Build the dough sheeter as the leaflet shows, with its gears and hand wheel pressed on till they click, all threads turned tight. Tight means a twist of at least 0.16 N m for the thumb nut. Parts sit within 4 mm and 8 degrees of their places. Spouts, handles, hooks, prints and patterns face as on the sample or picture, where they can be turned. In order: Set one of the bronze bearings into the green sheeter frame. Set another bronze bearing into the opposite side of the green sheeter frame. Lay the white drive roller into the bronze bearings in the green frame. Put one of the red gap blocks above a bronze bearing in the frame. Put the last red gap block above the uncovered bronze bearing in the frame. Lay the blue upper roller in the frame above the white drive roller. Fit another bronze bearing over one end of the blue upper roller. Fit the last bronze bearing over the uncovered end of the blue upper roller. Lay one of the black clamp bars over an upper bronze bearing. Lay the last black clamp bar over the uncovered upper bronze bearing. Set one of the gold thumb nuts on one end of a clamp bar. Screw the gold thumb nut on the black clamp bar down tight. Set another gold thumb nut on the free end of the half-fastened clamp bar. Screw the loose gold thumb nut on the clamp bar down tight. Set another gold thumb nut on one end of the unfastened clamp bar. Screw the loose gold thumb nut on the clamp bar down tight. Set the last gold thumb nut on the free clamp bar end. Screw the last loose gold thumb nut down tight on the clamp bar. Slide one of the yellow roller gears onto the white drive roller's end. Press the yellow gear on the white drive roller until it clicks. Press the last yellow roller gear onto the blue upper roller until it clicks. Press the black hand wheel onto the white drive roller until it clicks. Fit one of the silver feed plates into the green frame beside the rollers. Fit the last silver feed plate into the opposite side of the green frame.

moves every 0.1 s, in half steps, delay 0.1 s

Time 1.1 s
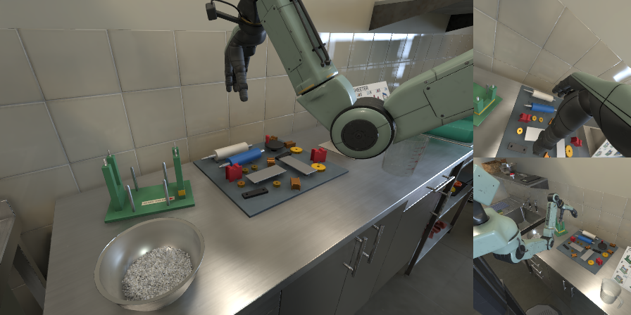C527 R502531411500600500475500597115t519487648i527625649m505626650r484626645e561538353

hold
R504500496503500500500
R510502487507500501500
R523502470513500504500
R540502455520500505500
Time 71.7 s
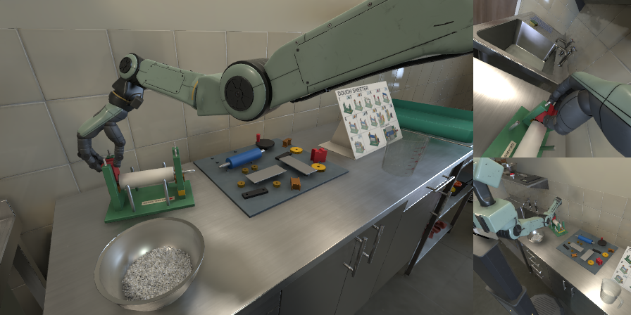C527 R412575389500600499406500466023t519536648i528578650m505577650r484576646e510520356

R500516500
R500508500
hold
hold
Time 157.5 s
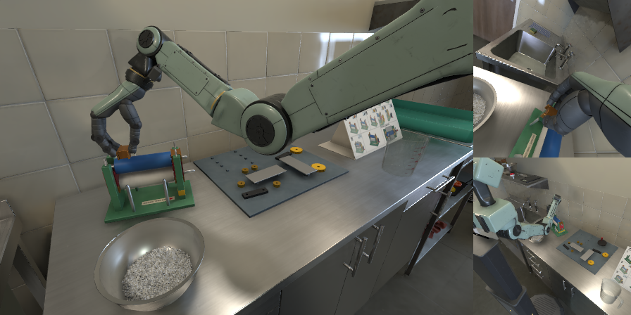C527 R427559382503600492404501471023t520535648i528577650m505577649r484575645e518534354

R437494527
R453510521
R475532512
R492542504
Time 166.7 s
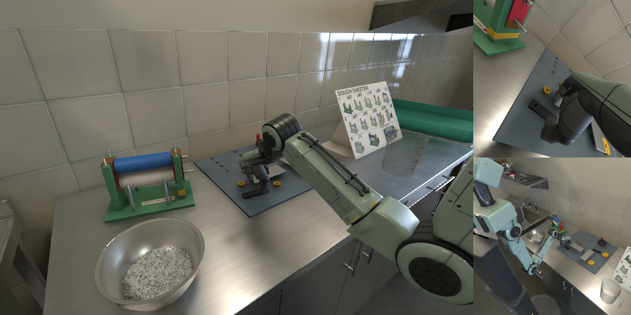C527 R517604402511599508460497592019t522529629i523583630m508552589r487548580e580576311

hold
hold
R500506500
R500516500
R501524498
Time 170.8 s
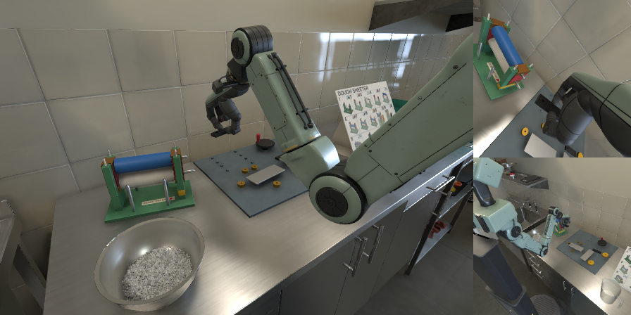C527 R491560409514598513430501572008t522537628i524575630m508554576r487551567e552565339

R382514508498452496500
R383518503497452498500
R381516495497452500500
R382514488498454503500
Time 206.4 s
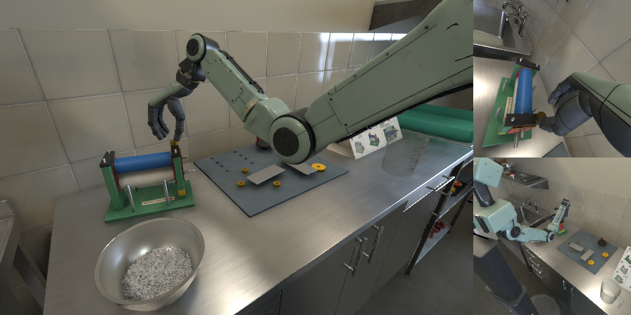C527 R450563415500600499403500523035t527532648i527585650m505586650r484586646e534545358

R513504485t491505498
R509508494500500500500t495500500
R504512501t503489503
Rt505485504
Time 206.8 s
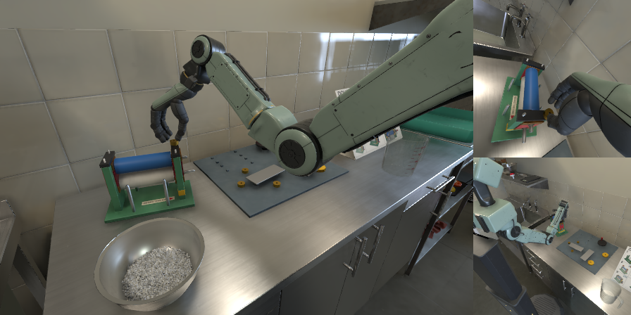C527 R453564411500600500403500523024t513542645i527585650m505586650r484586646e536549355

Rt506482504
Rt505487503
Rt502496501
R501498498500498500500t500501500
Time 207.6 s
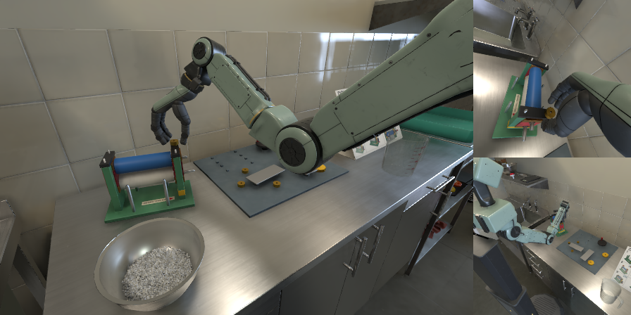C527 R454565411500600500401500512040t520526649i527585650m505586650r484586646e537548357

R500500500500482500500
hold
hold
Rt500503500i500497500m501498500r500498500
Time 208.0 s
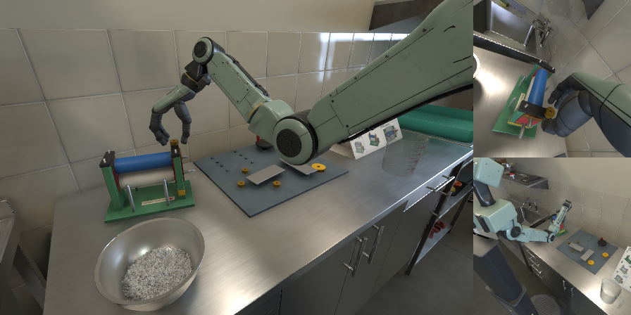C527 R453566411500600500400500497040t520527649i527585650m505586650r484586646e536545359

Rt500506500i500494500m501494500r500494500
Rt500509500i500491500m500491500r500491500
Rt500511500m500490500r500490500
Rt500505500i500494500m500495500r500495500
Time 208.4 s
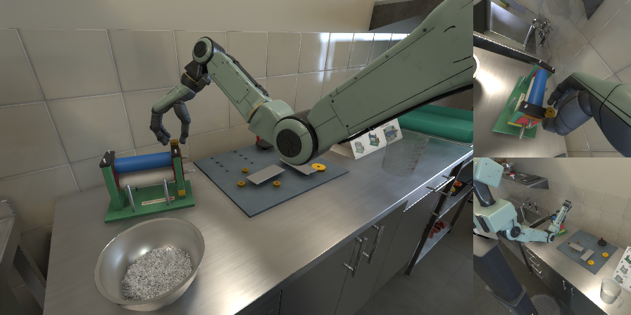C527 R453565411500600500400500498029t520532649i527580650m505580650r484581646e536545359

Rt500501500i500497500r500495500
Rt501508497i500495498m500499499r500495500
Rt502518494i500490497m500496498
R500500500500504500500t501519494
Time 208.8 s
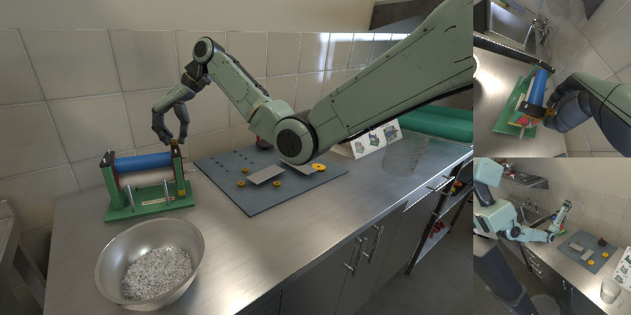C527 R454565411500600500400500498020t520536649i527575650m505575650r484573646e536545359

R500498500500526500500t501516496i499492498
R497498500500552500500t501519494i499489496m500496498
R496500499500570500500t502522493i499488496m500495498
R496500499500578500500t503524491i499487495
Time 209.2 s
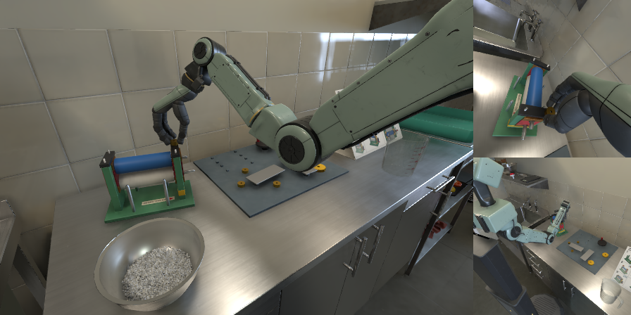C527 R454566411500600500402500518017t519538648i527574650m505574649r484570646e537548356

R496498502503580500500t504525491m501494498
R496500502503582500500
R498498503501582498500i499487495m501493497
R498498503501582498500
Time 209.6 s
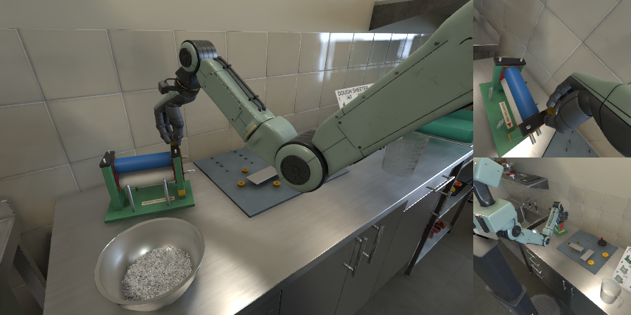C527 R453566411500600500429500570016t518538648i527573649m505575649r484570646e535553346

R498500503501582498500
R498498503501584498500
R499498504501586498500
R500498503501584498500
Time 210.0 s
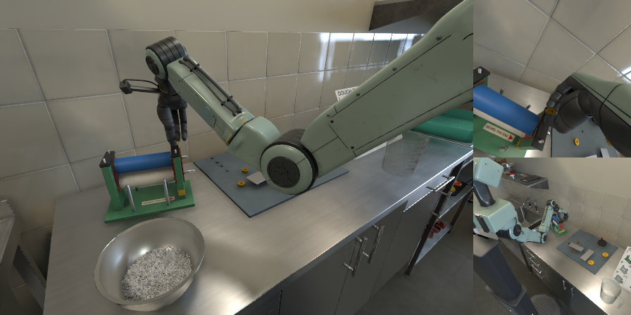C527 R453566411500600499484501599016t518539648i527573649m505575649r484570646e526549342

R500498503501580498500t507524491i499488496
R500498503501578498500t507521493i499489496m500493497
R503498502501572498500t507516495i499492498m500494498
R503498502500562500500
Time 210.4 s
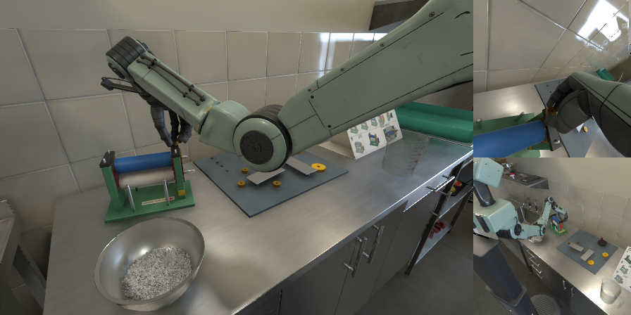C527 R452566412500600500544500590016t518539648i527573649m505576649r484570646e514537343

R503498500500538500500
R503498500t507519494i499490496m500493497
Rt507521493i499488496m500492497
Rt507524492i499487496
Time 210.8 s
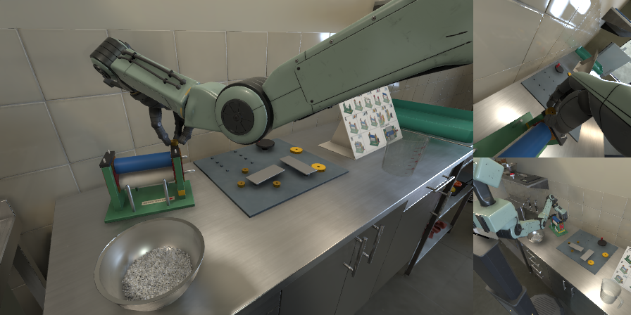C527 R452566412500600500569500573017t518539648i527573650m505576649r484570646e508527346

Rt506518494i500490497m501494498
Rt502506498i500497499m500498499
Rt500499500i500501500m500501500
Rr500501500
Rt500499500i499501500m500501500r500502500
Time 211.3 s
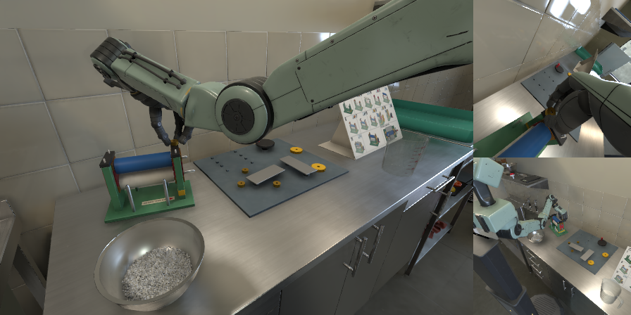C527 R453566412500600500569500573019t517537648i528574650m505576649r484570646e508527346

Ri500501500m500502500
Rt500498500i500503500m500504500r500504500
Rt501493500i500508500m500507500r500508500
Rt502490500i500510500m500507500r500511500
Rt502493500i500507500r500511500
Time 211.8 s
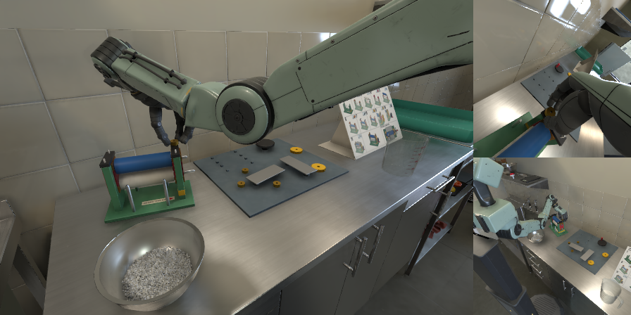C527 R453565412500600500569500573026t517534648i527578650m505580649r484575646e508527346

hold
hold
R500500500500496500500
R500500500500476500500
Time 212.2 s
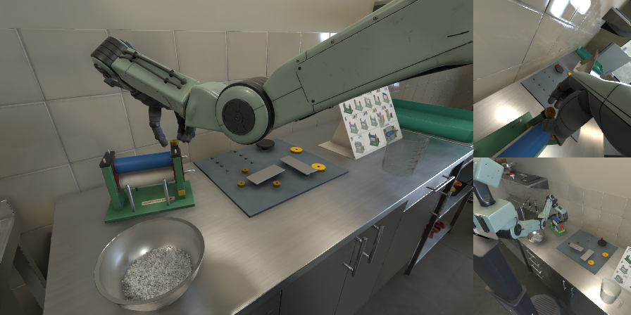C527 R453565412500600500569500573039t519527648i527585650m505585649r484586646e508527346

R500500500500452500500
R501500498500436500500
R502500497500428500500
R502500497500424500500
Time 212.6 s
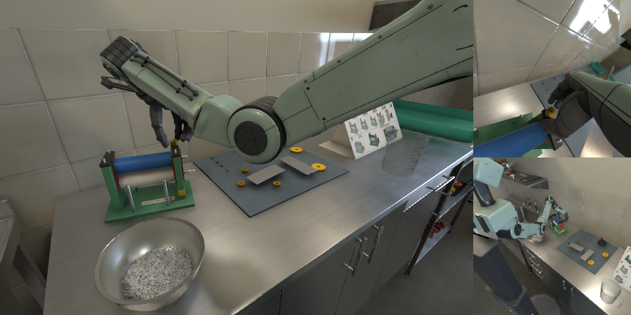C527 R452565412500600500542500591039t519527648i527585650m505585649r484586646e515537343

R501500498500420500500
R500500500499418502500
R501500498499418502500
R503500500499418502500
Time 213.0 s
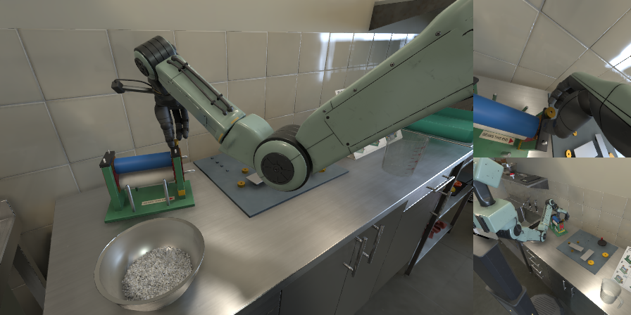C527 R453565411501600500483500599039t519527648i527585650m505585649r484586646e526549342

R503500500499418502500
R502502501499418502500
R502502501499418502500
R502500501497420500500
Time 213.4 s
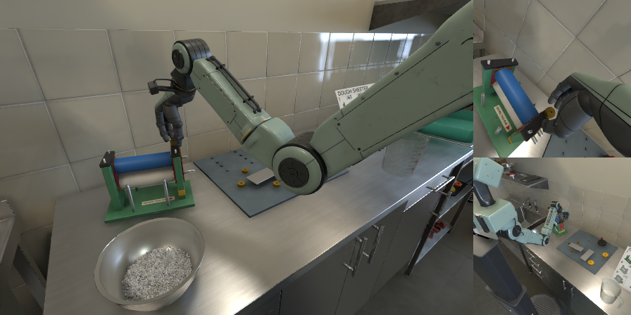C527 R453565411500600501428500569039t519527648i527585650m505585649r484586646e535553346

R502500501497428500500
R502500501499438502500
R502500501499460502500
hold
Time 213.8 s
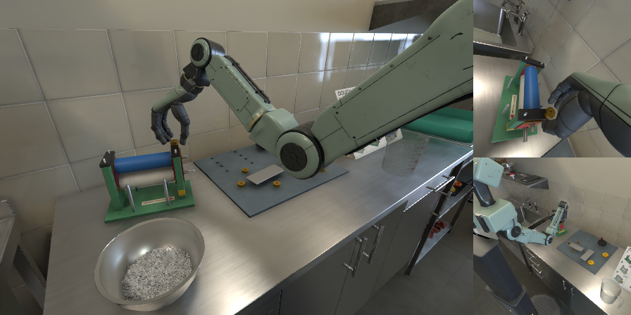C527 R453566411500600501402500521039t519527648i527585650m505585649r484586646e537549355

R500500500498498499500
Rr500499500
R500500500t500504500i500496500m501496500r500495500
Rt500507500i500492500m501493500r500492500
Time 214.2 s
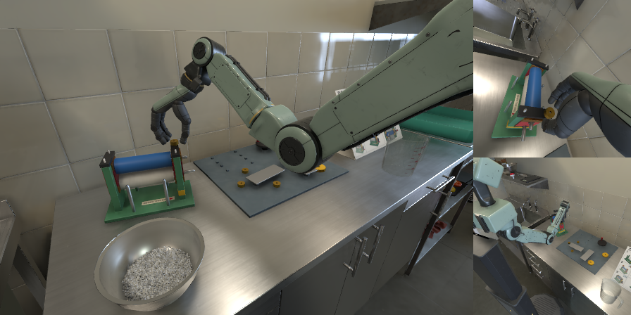C527 R453565411500600500401500514039t519527648i527585650m505585649r484586646e537548356

Rt500510500i500490500m500490500r500489500
Rt500510500m500491500r500495500
Rt500504500i500495500m500496500r500494500
Rt500501500i500498500m500501500r500496500
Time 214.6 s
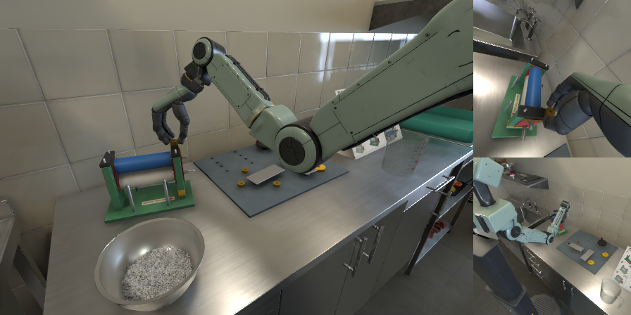C527 R453565411500600500401500515021t519536648i527576650m505575649r484576646e537548356

Rt502516495i499490497m500497498r500495500
Rt504530488i499483493m500492496
Rt504535485i499480492m501491496
Rt504534486i500479492m501491497
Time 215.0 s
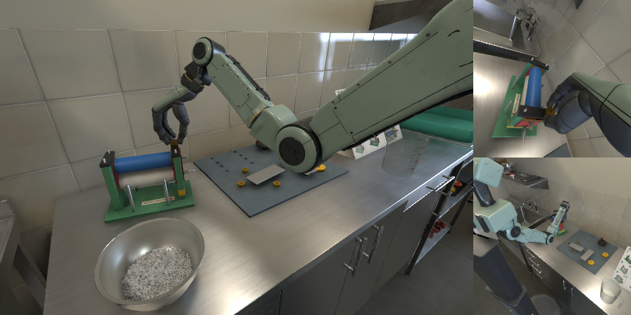C527 R454565411500600500401500515016t520538648i527574650m505573648r484571646e537548356

R497500500500518500500i500478492m501490497r500499500
R497500500500540500500t504531487i499479492
R496500499500558500500t504529488i498481493m500491497
R496502499500574500500t505526490i498484494m500492496
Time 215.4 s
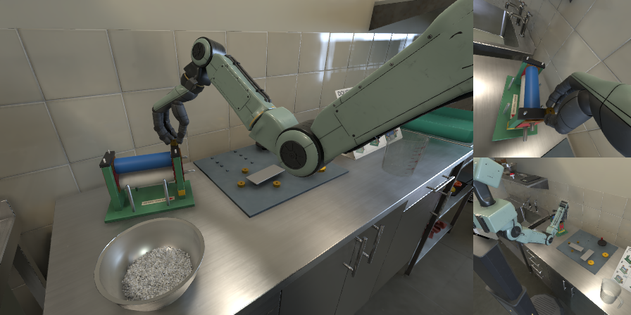C527 R454565411500600500404500529015t518539647i529573649m506574649r484570646e537550354

R496502502502580501500t507523492i499487495m500492496
R498502503503580500500t509520494i499489497m500492497
R498502503501582498500t510518495i498490497
R498502503500582500500t511518495
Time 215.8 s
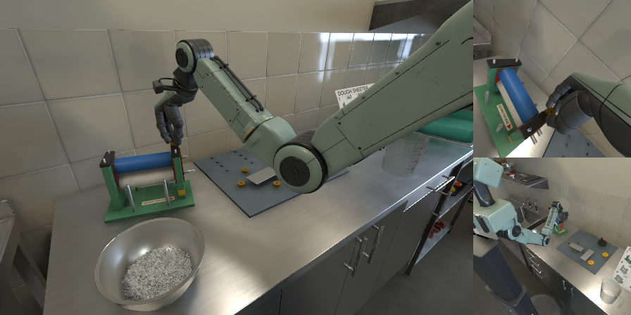C527 R453565411500600500435500576015t514539647i529572649m505575649r484570646e534553346

R499502504503572500500t511517495i498492497m501493497
R504504505501558498500t508515496i499494498m501491497
R504502505501536498500
R505504503501516498500t506516495i499493497m501489495
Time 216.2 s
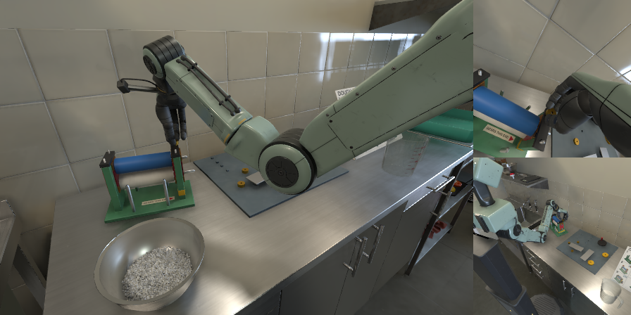C527 R452565411499600500482500598013t519541647i528570649m505576650r484570646e526549342

Rt503515495
R508504503t503516495i499493498m501487495r500499500
Rt503518494i499492497r500498500
R508504503500522497500
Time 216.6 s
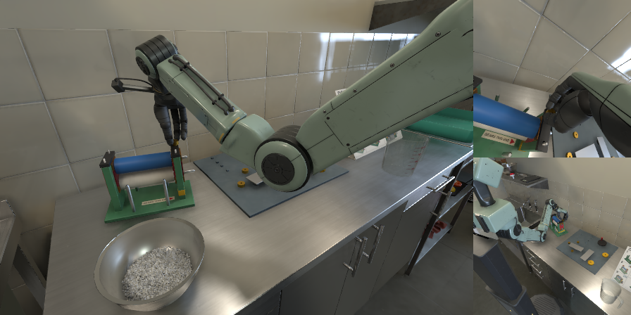C527 R452565411499600500488500599011t521541647i527568649m505575650r484569646e525548342

R508506503498550499500t502513496i499496498m500488495
R508506503498568499500t502507498i499499500m500489496
R506508502500578497500t499504499m500495498
R507510500500580497500
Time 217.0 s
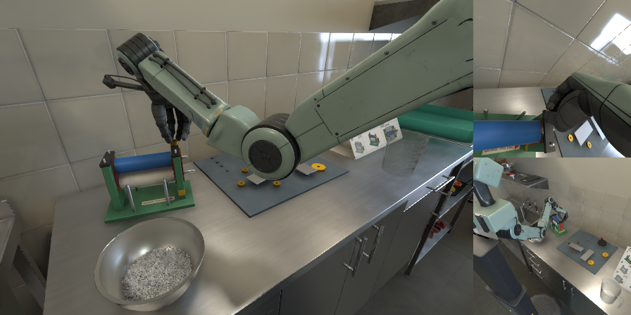C527 R452564412498600500526501597006t521545646i527566648m505574650r484568646e519543342

R508510499500574497500t500498501i500504501m500497499
R510510497498558496500
R511508495498530496500
hold
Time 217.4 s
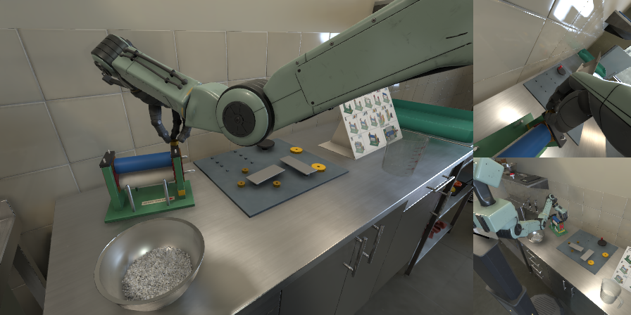C527 R452564412499600501568500574010t519542647i527567648m505575650r484568646e509528346

hold
Rt499502500i500500501m500497500r500499500
Rt499501500i500501501m500498500r499500500
Rt499495500i500507501m500503500r499506500
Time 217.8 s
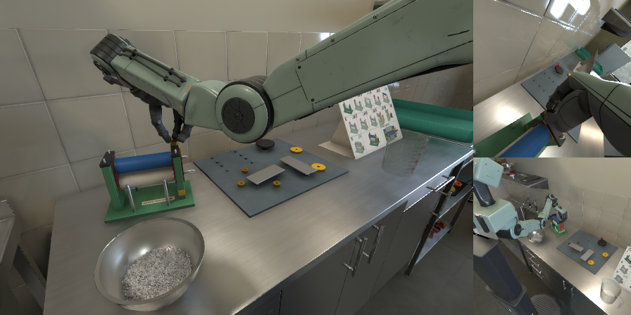C527 R452564412500600501569500573009t520542648i527568649m505573650r484567646e508527346

R502512497t499488501i500514501m500509500r500510500
Rt499486501i500517501m500511500r501515500
Rt499487501i500513501m500510500
Ri500506500m500505500r500509500
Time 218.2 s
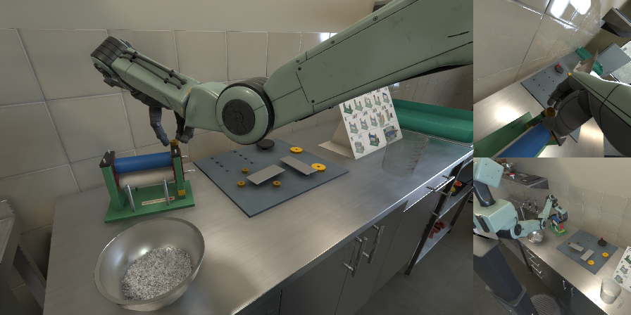C527 R453566412500600500568500573032t519531648i527582650m505582650r484580646e508527346

Rt500498500i500501500
hold
R500500500500492500500
R498500499500468500500
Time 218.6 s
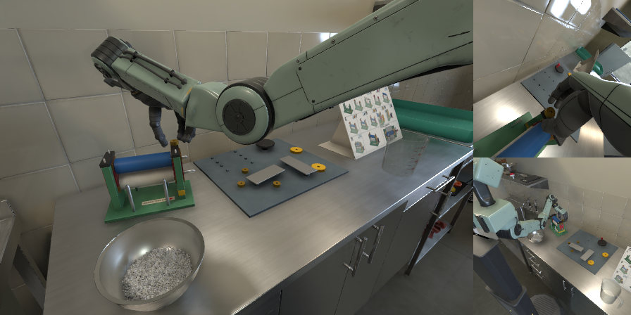C527 R453565412500600500568500574039t519527648i527585650m505585650r484586646e508527346

R498500499500446500500
R502500497500434500500
R504500498500428500500
R501502498500422500500
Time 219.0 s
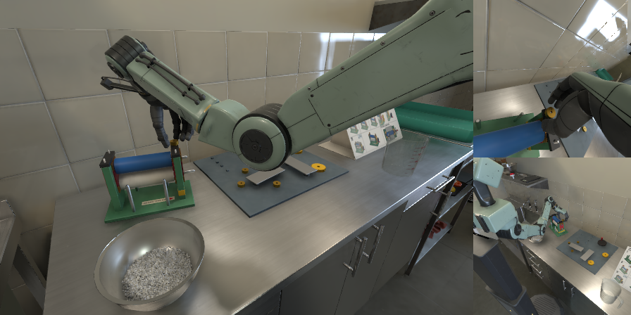C527 R452565411500600500532500595039t519527648i527585650m505585650r484586646e515538343

R500502500499418502500
R503500500499418502500
R503500500500420500500
R501500498500418500500
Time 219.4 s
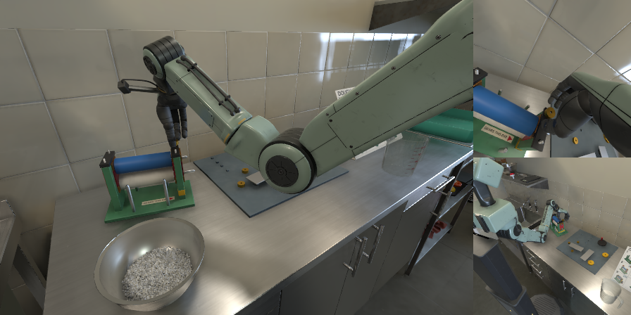C527 R453565411501600500470500596039t519527648i527585650m505585650r484586646e527550342

R501500498499418502500
R502502501499418502500
R502502501499418502500
R502500501497420500500
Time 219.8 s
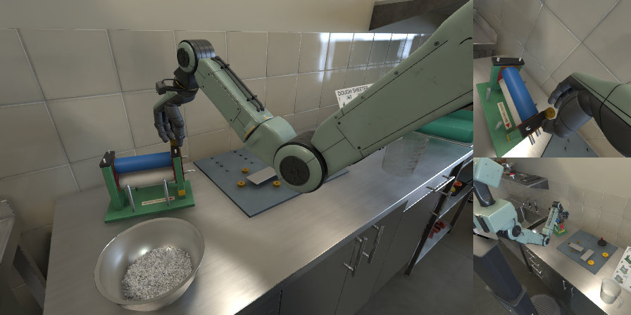C527 R453565411501600501420500560039t519527648i527585650m505585650r484586646e535553347

R502500501497430500500
R502500501497444500500
R502500501497468500500
hold
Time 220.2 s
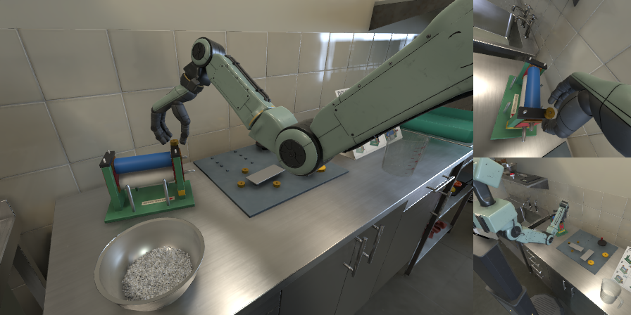C527 R453565411500600501401500516039t519527648i527585650m505585650r484586646e537549355

hold
Rt500502500i500499500m500498500r500497500
Rt500506500i500495500m500494500r500494500
Rt500509500i500492500m500491500r500491500
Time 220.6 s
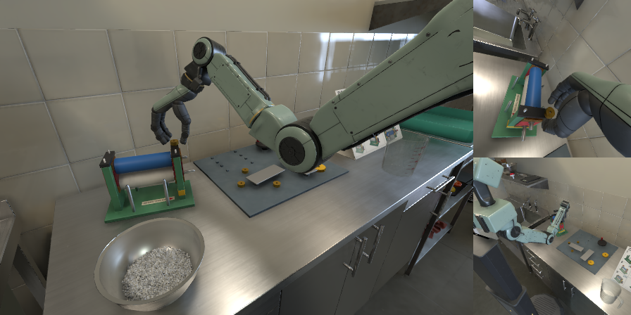C527 R453565411500600500401500514037t519528648i527584650m505584650r484585646e537548356

Rt500511500i500490500m500490500
Rt500505500i500496500m500495500r500494500
Rt500498500i500495500m500496500r500495500
Rt501507498i500496499m500498499r500494500
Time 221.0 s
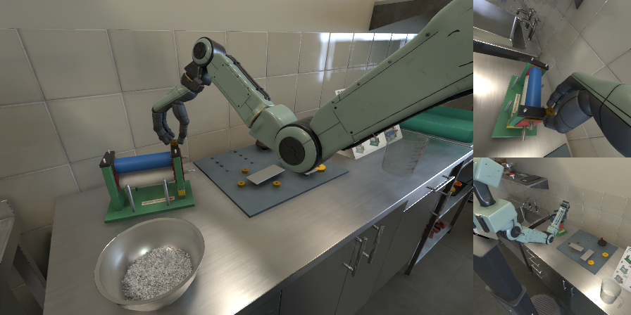C527 R454565411500600500401500514020t519536649i527576650m505575650r484576646e537548356

Rt502522493i499488496m501494497
Rt504535487i499482493m501491496
Rt504534486i499482493
R498500499500506500500i500480493m500490497r500498500
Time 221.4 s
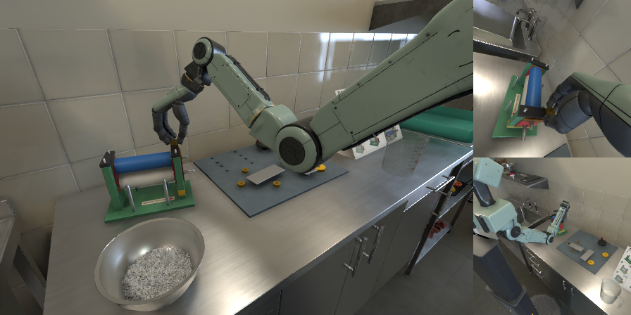C527 R454565411500600500401500514016t520539648i527574649m505573649r484571646e537548356

R497500500500528500500t503531488i500481493m500490496
R496500499500552500500t503528489i499482493
R496502499500570500500t504525491i498485494m501491496
R496502502502580501500t506520494i498489497m501492497
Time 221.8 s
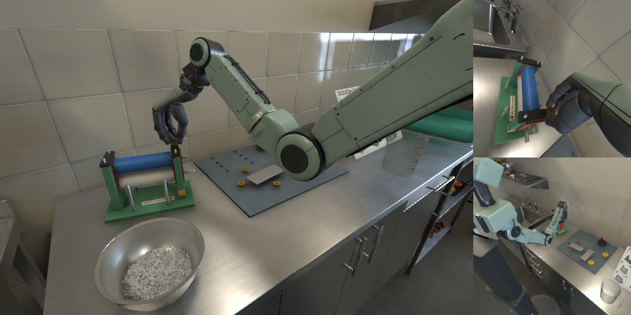C527 R453565411500600499409501540015t515539648i528573649m504574650r484569646e537550353

R498502503503584500500t509518495i499491497m501492497
R497502505501584498500t512517495i499493498
R500502507501580498500t511515496i499495498
R503502507503570500500t510514496i499496499
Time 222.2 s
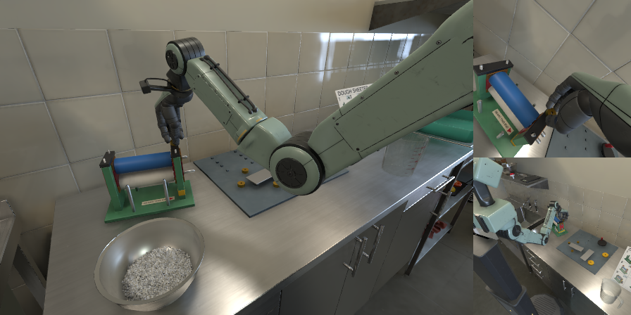C527 R452565410500600499448501586015t514539647i528570649m505576651r484569646e532552345

R502504504503550500500t511515496
R503506502501524498500t506512497i499498500
Rt504505499i499501500m500494497
Rt503500500i500504501m500495498
